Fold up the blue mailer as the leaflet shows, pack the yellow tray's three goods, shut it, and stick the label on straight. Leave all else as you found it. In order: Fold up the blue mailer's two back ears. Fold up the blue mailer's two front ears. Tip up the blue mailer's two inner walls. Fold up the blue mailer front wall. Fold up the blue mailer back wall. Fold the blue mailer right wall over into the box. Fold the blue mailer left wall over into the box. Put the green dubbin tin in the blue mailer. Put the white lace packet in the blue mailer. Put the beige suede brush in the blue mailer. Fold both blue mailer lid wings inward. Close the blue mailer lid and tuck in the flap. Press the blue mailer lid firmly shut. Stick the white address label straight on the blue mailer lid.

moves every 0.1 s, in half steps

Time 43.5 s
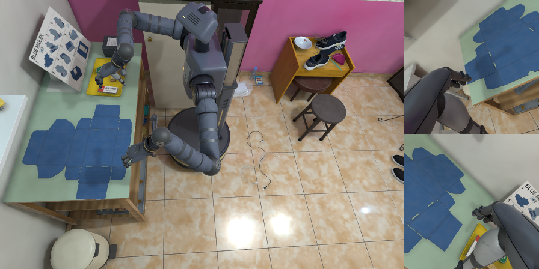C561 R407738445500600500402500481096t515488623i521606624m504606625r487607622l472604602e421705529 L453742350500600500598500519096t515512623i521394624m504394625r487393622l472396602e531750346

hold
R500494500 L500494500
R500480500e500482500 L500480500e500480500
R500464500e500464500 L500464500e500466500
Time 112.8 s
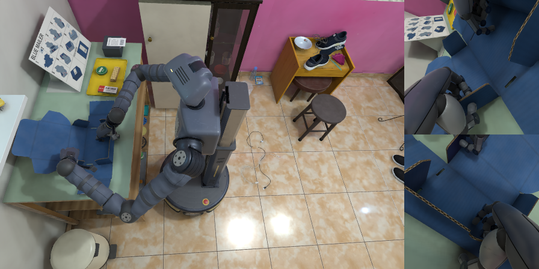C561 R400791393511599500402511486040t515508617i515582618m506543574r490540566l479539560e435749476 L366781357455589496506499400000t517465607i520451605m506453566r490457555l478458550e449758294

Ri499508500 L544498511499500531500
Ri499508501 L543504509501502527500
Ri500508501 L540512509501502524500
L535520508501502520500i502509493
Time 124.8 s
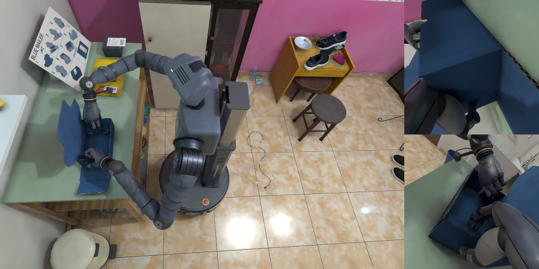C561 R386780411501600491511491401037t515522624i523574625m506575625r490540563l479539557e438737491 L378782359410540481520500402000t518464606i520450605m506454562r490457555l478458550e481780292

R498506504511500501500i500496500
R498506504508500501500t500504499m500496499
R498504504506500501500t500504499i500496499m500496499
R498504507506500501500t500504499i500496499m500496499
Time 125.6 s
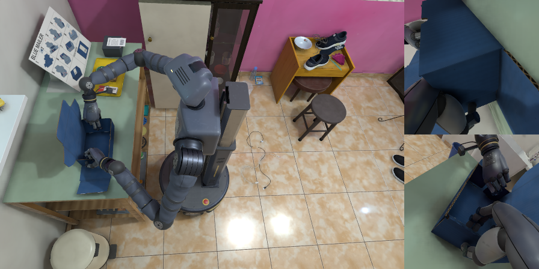C561 R386781413500600497512497401029t516528623i524572625m506572625r490541563l479540557e437735491 L378782359410540481520500402000t518464606i520449605m506454562r490457555l478458550e481780292

R498504517488502497500t500501500
R497502515476500496500i500496500
R497500515471500495500m500497500
R496500514466502496500
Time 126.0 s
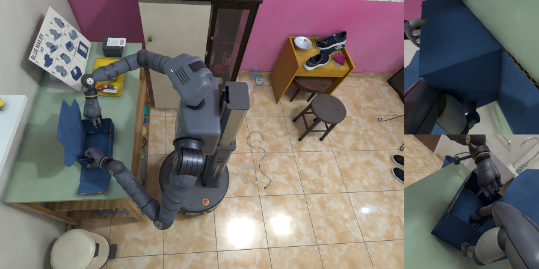C561 R386780414502598480511480403028t516529623i524572626m506572625r490540563l479539557e441739494 L378782359410540481520500402000t518464606i520450605m506454562r490457555l478458550e480780292

R496502511463502496500
R495504509465500495500t500502500i499495499m500495499
R496512508479500496500t500504500i499494499m500494499r500500499e511518501
R497520505494500499500t500505499i499494499l500500499
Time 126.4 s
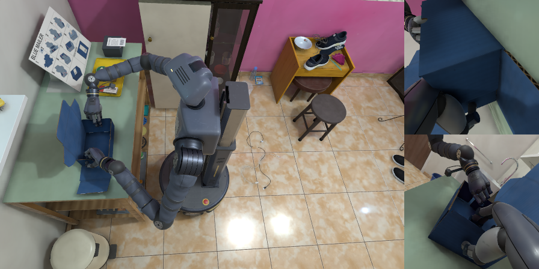C561 R386780414504592461511461409024t516531623i524570625m507570625r490541562l479539557e445745495 L378782359410540481520500402000t518464606i520450605m506454562r490457555l478458550e481780292

R498522504511500501500t500505499i499493499m499493498r500500499
R497522502524502501500t500506499i499492499m499493498r500500499 Li502510493
R498524501530502499500t500506499m500493498
R498524501530502499500t500506498i499492498m500492498l500501499
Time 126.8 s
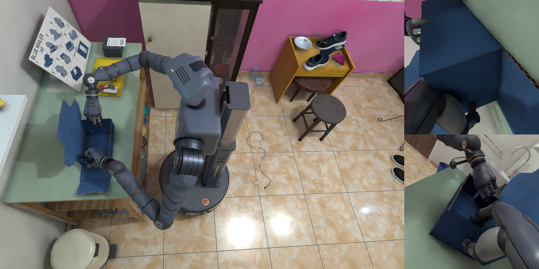C561 R386781414501597476511476404017t516536623i523567625m506567625r490541559l479540556e443741495 L378782359410540481520500402000t518464606i520450605m506454562r490457555l478458550e481780292

R498526501527500499500t500507498i499492498r500500501
R498528501524500499500t500507497i499492498m499493498
Rt501509497i499491498m499492498r500500502
R500526503t501510497m500492498r500500502
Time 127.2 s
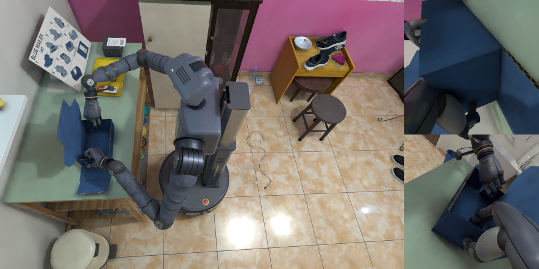C561 R386781414499599488512488401012t516537622i523564625m506564624r490541558l478540555e440738493 L378782359410540481520500402000t518464606i520450605m506454562r490457555l478458550e481780292

Rt501511497i499492498m500492498l500500499
R500526503503500495500t501512496i499491498m500492497r499500502
Rt501514495i499490498m499491497r499500501
Rt501515494i499490497m499490496 Lt502482487
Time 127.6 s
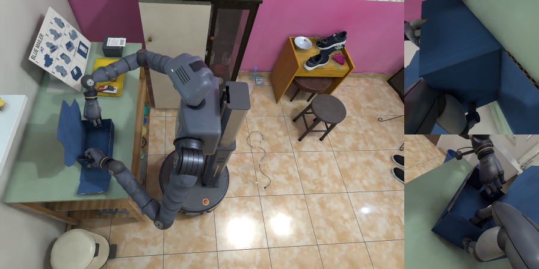C561 R386781414499599489512489401010t516537622i523562625m506562624r490542557l478541554e440738493 L378782359410540481520500402000t518464606i520450605m506454562r490457555l478458550e481780292

Rt501517494i499489497l501500499
Rt502518493m500490496r500500501
Rt502519492i498489496m500489496
hold
